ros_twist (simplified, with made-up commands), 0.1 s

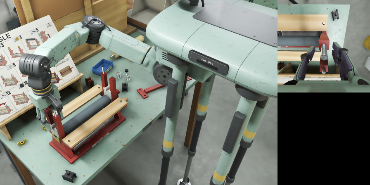R 415 460 193, -2 0 -100, 0 100 0, 53. Base. Camera -256 751 928, 48 -56 -67, -76 -65 0

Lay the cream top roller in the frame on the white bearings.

twist: {linear: {x: -0.006, y: 0.005, z: 0.192}, angular: {x: 0.00, y: 0.00, z: 0.00}}
gripper: {position: 0.065}
cmd_vel: {linear: {x: 0.000, y: 0.000}, angular: {z: 0.00}}
